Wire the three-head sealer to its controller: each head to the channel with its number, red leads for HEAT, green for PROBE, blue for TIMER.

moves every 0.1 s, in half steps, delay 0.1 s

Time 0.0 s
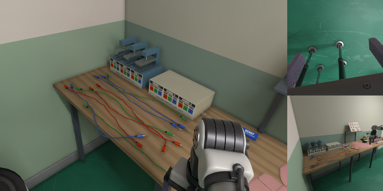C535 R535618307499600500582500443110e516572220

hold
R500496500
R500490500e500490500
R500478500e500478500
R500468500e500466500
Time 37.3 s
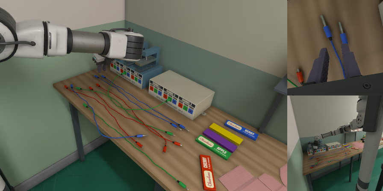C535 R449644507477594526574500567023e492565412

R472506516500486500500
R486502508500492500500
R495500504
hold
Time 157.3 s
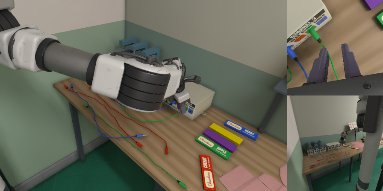C535 R550640423533594512532500405023e505554335

R490500470500540500500
R491498469500540500500
R490500470500540500500
R491500472498538501500e499504498
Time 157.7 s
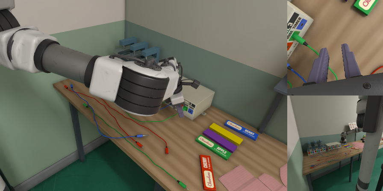C535 R549639416535594501503500400023e504555333

R489500473498538501500e500500500
R490500470500540500500
R490502470500540500500
R488500471500538500500
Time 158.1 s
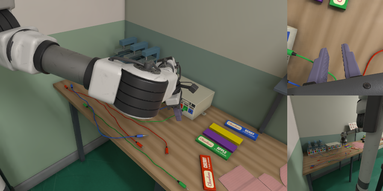C535 R546639410534594491474500403023e504556333

R488500471500538500500
R488500471500540500500e497504492
R488502471501540502500
R488502471500538500500
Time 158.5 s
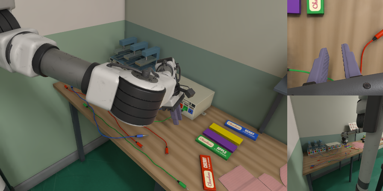C535 R544639404530594482447500415023e503558331

R488504471500538500500
R488504471500540500500
R488506471498540501500e495510494
R487508473498538501500e496508495
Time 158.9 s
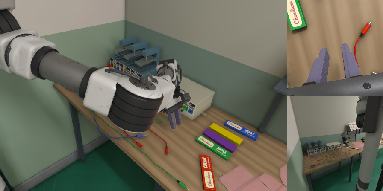C535 R541640398523594474425501434023e501561329

R487508473500538500500e494512492
R487510473500540500500e491516489
R487510473500540500500e491516489
R487510473500538500500
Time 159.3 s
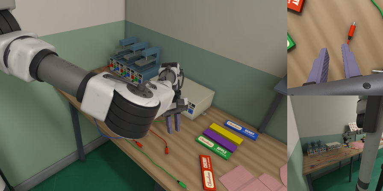C535 R539641392516594469411500455023e500564328

R487510473500538500500
R488512474500538500500
R489512476500536500500
R489510479500532500500
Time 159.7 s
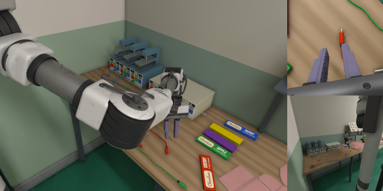C535 R536644386505594465401500486023e498568325

R491508484500524500500e494506492
R494504489500516500500
hold
hold
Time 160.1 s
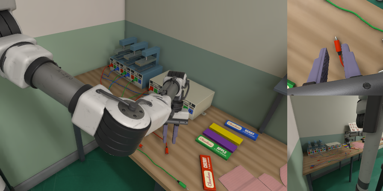C535 R534646382499594465400500505023e496570323

hold
hold
R500508500
R500518500
R498528501498498501500
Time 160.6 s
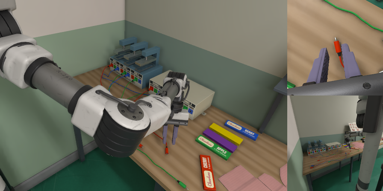C535 R534647382498594465400500506023e496571323

R498534501
R498534501
R500530500
R499524498
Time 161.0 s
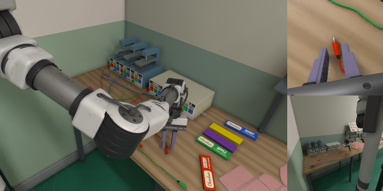C535 R533654382498593464400500505023e496574325

R500518500
R500510500
hold
hold
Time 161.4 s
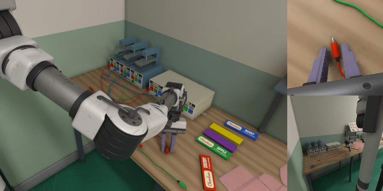C535 R533657382498593464400500505023e495576326

R500500500500500500477
hold
hold
hold
hold
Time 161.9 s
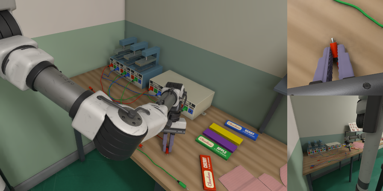C535 R533657382498593464400500505011e495576326

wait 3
R500486500e503488498
R501472502500498500500e505480494
R502462506500494500500e506478495
R500460513501488502500e507480500
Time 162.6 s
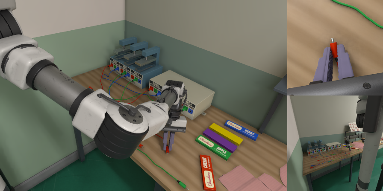C535 R533654382499593464400500504010e496574325

R500466523500476500500e510476503
R500476530500468500500
R500482536500464500500
R501482537500462500500
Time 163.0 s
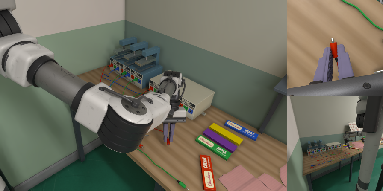C535 R533647386503594465400500491010e498570326

R501482537500460500500
R499482538500462500500e513478517
R501484537500462500500e513476517
R499486538500462500500e511480514
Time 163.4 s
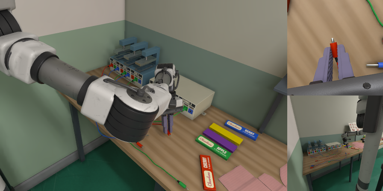C535 R533643395514594467408500461010e500566330

R498488537500462500500e509484516
R499490538500462500500e509484516
R499492538500462500500
R499494538500462500500
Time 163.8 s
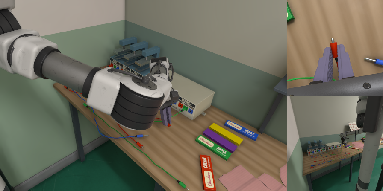C535 R533640403522594473423500436010e503562333

R499494538501462502500
R499496538501462502500
R499498538502462499500e508484517
R498500540502460499500
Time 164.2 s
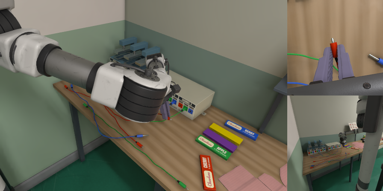C535 R533639410528594479441499419010e504560336

R498500540500462500500
R498500540500462500500
R498500540500462500500
R498500540500462500500
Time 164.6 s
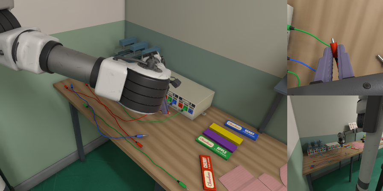C535 R533639420533594489470500405010e505558340

R498500540500462500500e505488514
R498502540500462500500e506486518
R498502540500462500500
R496502538500462500500
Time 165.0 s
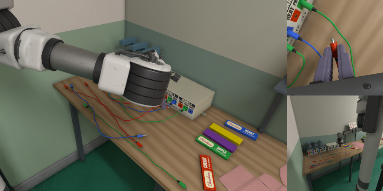C535 R532639427535594498495500400010e507556343

R496502538500462500500
R495502539500460500500
R495504539500460500500e504492515
R495504539500462500500e505490519
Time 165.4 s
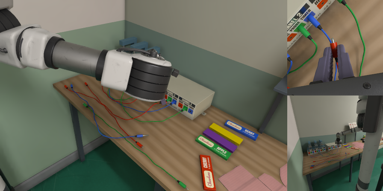C535 R531640437534594509527499404010e507555346

R496504541501462502500e503496518
R495504539503462500500e503494518
R496504538502462499500e503494518
R497504535500464500500e503498520
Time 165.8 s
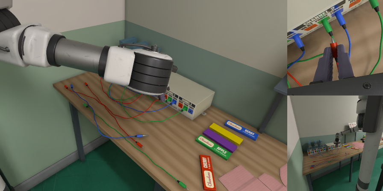C535 R530641445529594519554500416010e508553350

R500514533500472500500e501510522
R505526529500482500500
R506530521500490500500
R509526511
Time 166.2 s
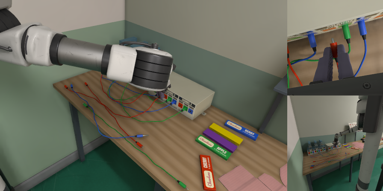C535 R530644452525594524570500429010e509555355

R504514505
R501504502
hold
hold
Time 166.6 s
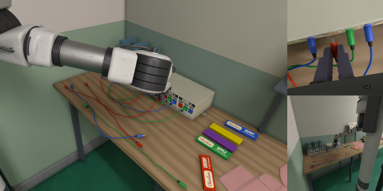C535 R531648454524594525571500430010e508557356

R503500500
R504498502
R505498504
R506498505
R506500508
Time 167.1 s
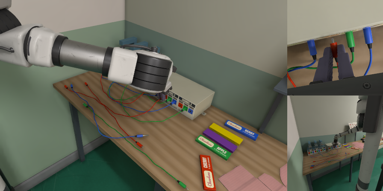C535 R532647454524594525571500430010e508557357

R506500508
R509500508
R510500510502500499500
R513500513
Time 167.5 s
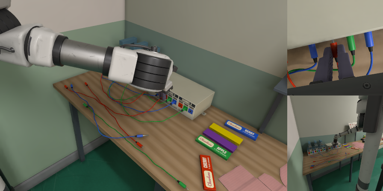C535 R533648455524594524571500430010e508558358

R515498513504500495500
R517498515505500494500
R519498518
R518498517506500495500
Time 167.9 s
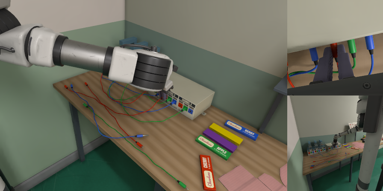C535 R534648456524594524571500430010e508558359

hold
hold
R508498507503500498500e501492502
R500498500502500499500
